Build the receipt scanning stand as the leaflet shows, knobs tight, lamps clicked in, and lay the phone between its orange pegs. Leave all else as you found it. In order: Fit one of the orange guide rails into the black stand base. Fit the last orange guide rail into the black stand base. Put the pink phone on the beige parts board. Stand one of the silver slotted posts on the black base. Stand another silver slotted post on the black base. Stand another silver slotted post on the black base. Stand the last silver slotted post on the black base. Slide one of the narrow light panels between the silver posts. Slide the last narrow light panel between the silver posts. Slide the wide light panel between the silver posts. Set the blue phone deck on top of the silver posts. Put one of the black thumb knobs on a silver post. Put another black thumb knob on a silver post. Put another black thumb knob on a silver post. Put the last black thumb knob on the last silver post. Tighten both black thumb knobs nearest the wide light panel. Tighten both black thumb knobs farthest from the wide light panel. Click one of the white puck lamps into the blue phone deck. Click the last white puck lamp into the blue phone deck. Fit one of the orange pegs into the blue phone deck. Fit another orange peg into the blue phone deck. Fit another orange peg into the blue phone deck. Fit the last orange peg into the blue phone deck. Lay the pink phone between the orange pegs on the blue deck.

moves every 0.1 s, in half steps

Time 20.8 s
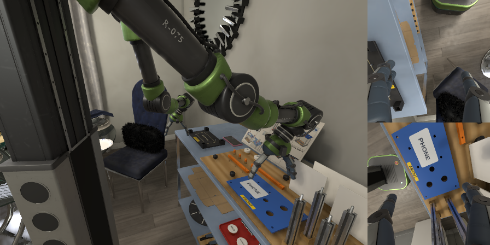C521 R576605382500600500600500502126t500425646i512574647m488574647e521525344 L487624523500600500400500497126t500575645i512426647m488426647e468551447

R497498497 L499498499
L500494497500488500500
L498488496503470500500
L503482500508450497500
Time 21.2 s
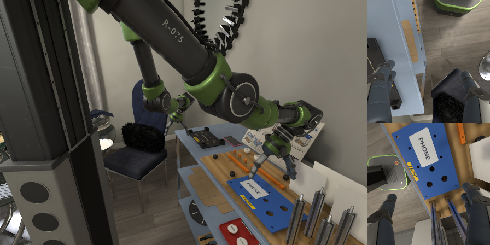C521 R576605382500600500600500502126t500425646i512574647m488574647e521525344 L488624523500600501401500489126t500575645i512426647m488426647e469551447

L506480508515436495500
L512482519522428491500
L517484532526424486500
L517486538529422483500
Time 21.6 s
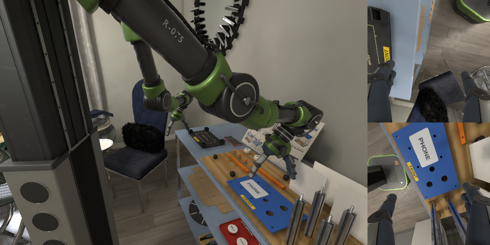C521 R576605382500600500600500502126t500425646i512574647m488574647e521525344 L490621526502599513412508454126t500575645i512426647m488426647e469550449

L517484540529422481500
L517484538526420481500
L515482533523418478500
L514478526521418478500
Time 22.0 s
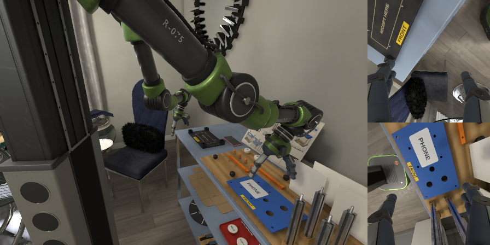C521 R576605382500600500600500502126t500425646i512574647m488574647e521525344 L493619533504596528440525424126t500575645i512426647m488426647e469550451

L510474518516418477500
L510466510513418477500
L509458503512418476500
L508450494510418474500
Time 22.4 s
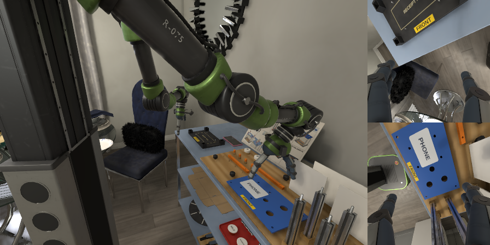C521 R576605382500600500600500502126t500425646i512574647m488574647e521525344 L495614535501593537481536409126t500575645i512426647m488426647e467550450

L505446486506418473500
L503446476502418472500
L502444469495418470500
L499444463489418471500
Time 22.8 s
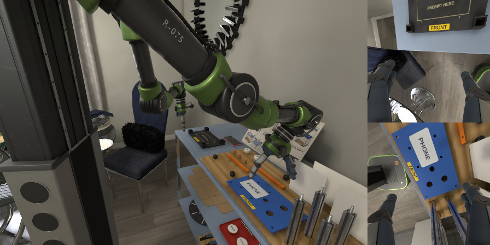C521 R576605382500600500600500502126t500425646i512574647m488574647e521525344 L496606532498593537527537411126t500575645i512426647m488426647e465552445

L497440459485420472500
L496440455479420472500
L493438449475422474500
L491434448469422474500
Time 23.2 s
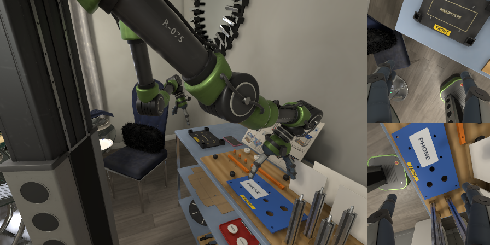C521 R576605382500600500600500502126t500425646i512574647m488574647e521525344 L495597525498596526566521428126t500575645i512426647m488426647e462553441

L488432448468424476500
L487428449464424477500
L484426450461426480500
L486422454457426484500
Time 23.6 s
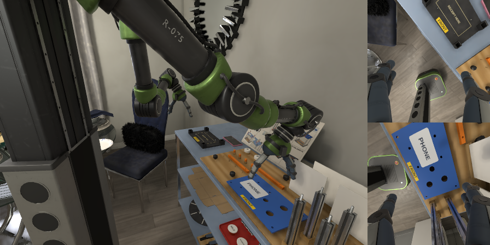C521 R576605382500600500600500502126t500425646i512574647m488574647e521525344 L494586517503600508591501459126t500575645i512426647m488426647e460554439

L489418459454426487500
L495416468453426494500
L501414473452426499500
L505414477453428506500
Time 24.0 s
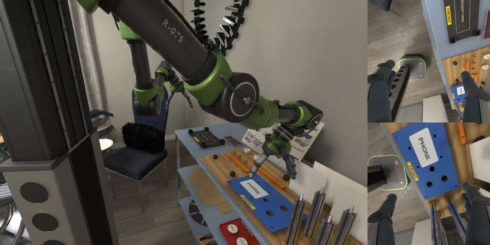C521 R576605382500600500600500502126t500425646i512574647m488574647e521524344 L493573512507599485600492498126t500575645i512426647m488426647e459553441

L506414479458428510500
L506420481465430508500
L505430483476434505500
L502444486486442500500
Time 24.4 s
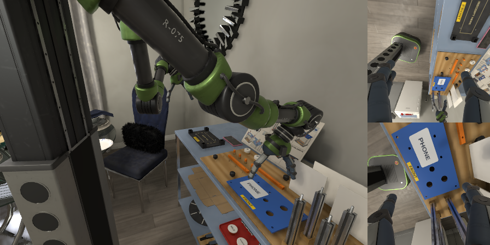C521 R576605382500600500600500502126t500425646i512574647m488574647e521524344 L494562509512595471594499535126t500575645i512426647m488426647e460552445

L500454486492454500500
L500468489496470499500
hold
hold
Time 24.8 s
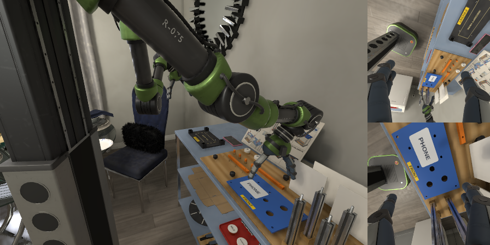C521 R576605382500600500600500502126t500425646i512574647m488574647e521525344 L495557508517594471587500550126t500575645i512426647m488426647e460553444

L499496499500498500500
hold
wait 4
L496496496
L494496495
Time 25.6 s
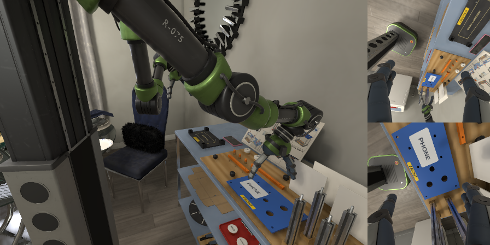C521 R576605382500600500600500502126t500425646i512574647m488574647e521525344 L495556508517594471586500550126t500575645i512426647m488426647e460553444

hold
L496498496
hold
hold
B500501501
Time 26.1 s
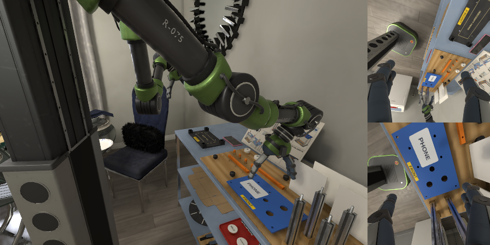C521 R576605382500600500600500502126t500425646i512574647m488574647e521525344 L495556508517594471586500550126t500575645i512426647m488426647e459553444

B501506503
B501512506
B502519509
B503526513
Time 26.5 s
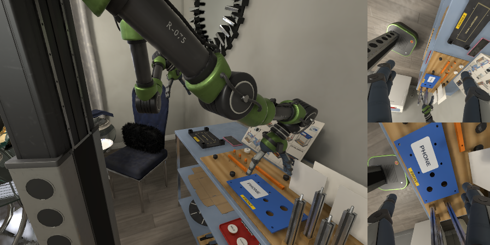C521 R576605388500600500600500504126t500425646i512574647m488574647e521524349 L493556512517594472586500552126t500575645i512426647m488426647e459553449

B503533516
B503538519
B504543522
B505548525
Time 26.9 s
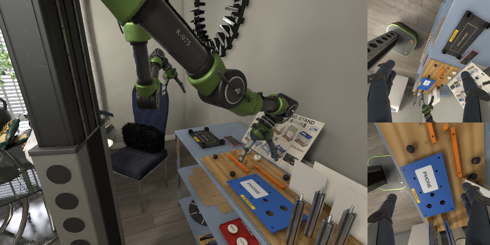C521 R576605415500600500599500510126t500425646i512574647m488574647e523524369 L484556533519594473582500557126t500575645i512426647m488426647e455553465

B505552527
B504555528
B505559530
B505562531
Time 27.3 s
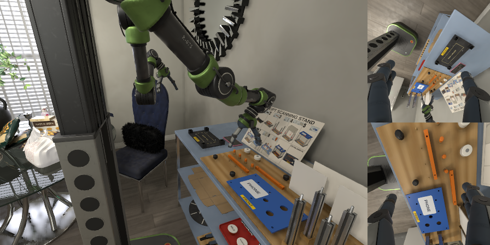C521 R572605450500600500598500518126t500425646i512574647m488574647e524524398 L472556560521594474577500564126t500575645i512426647m488426647e448553489

B505563532
B505564533
B505564533
B505564532
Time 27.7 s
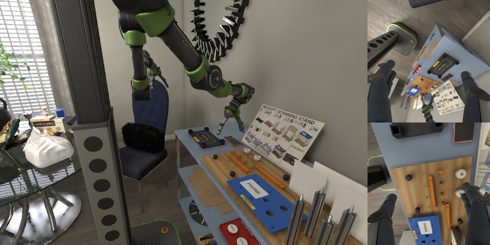C521 R565605489500600500596500528126t500425646i512574647m488574647e521525433 L454557589523594476571500571126t500575645i512426647m488426647e437553516

B505562531
B506560531
B505558530
B505555528
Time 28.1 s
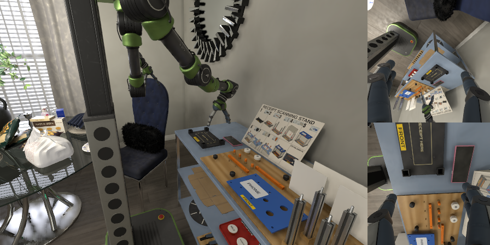C521 R555605524500600500593500536126t500425646i512574647m488574647e516525465 L436556615525594478564500577126t500575645i512426647m488426647e425553540

B504551526
B504546524
B504541521
B504535518
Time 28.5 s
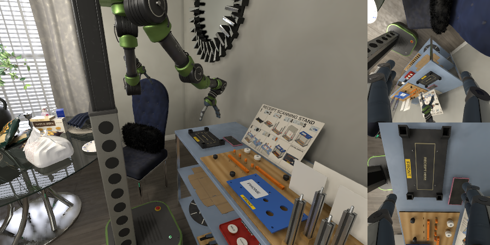C521 R545605550500600500591500542126t500425646i512574647m488574647e510525490 L420557633527594480559500581126t500575645i512426647m488426647e414553558

B503529515
B502523512
B501517508
B501510505
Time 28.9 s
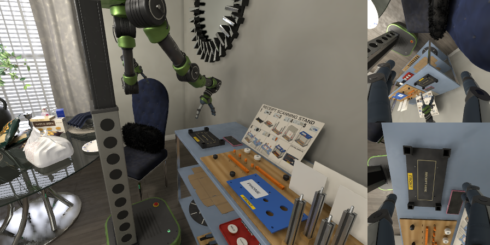C521 R540605561500600500589500545126t500425646i512574647m488574647e506525502 L413557640527594481557500582126t500575645i512426647m488426647e408553568

hold
hold
hold
hold
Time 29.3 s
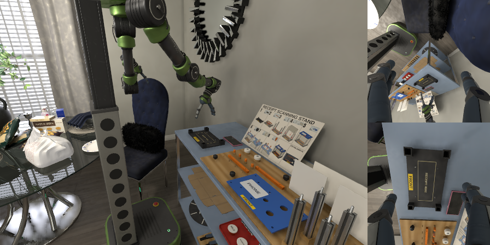C521 R540605562500600500589500545126t500425646i512574647m488574647e506525504 L412556640527594481556500583126t500575645i512426647m488426647e407553568

hold
hold
R499500499 L499502499
R498508496e501506501 L498508496e500510500
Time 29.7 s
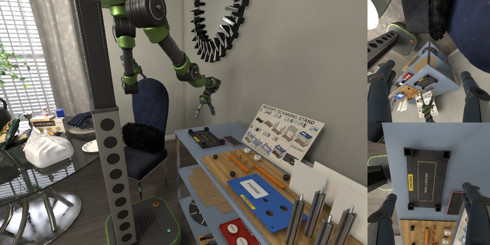C521 R539605563500600500589500545126t500425646i512574647m488574647e506524504 L412557641528594481556500583126t500575645i512426647m488426647e407553569

R500522494e501522501 L500522494e500524500
R500540494e503538503 L500538494e500542500
R498558496e503546506 L500556497e501554499
R499568499e506546508 L500568497e501560496
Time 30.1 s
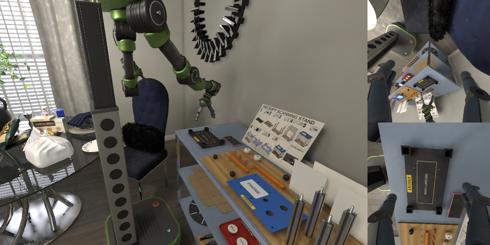C521 R540612562500600500589500545126t500425646i512574647m488574647e506529504 L412563641527594481557500583126t500575645i512426647m488426647e407557568

R499566499e504550507 L499568499e503560497
R499560499e504552504 L499562499e501560499
R498556496e501556501 L498556496e500558500
R498558496e501554501 L498556496e500558500
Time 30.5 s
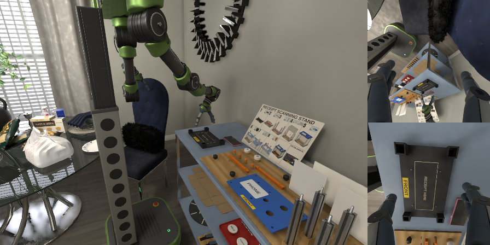C521 R540622563500600500589500545126t500425646i512574647m488574647e506537504 L412573641527594481557500582126t500575645i512426647m488426647e408567568

R498558496e503554503 L498556496e500558500
R498556496e501556501 L500556497e500558503
R500554497e501556501 L500556497e500558503
R500550497e500560500 L500552497e499558504
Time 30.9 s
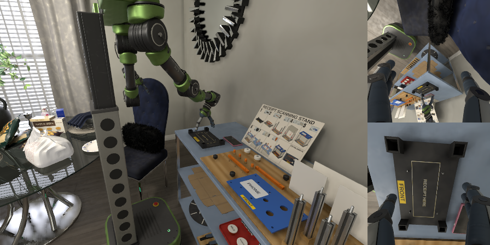C521 R540631562500600500589500545126t500425646i512574647m488574647e506546504 L412582641527594481557500583126t500575645i512426647m488426647e408576568

R498542496e497562497 L500542497e497556509
R498528496e497544497 L498526496e497538509
hold
L497502497
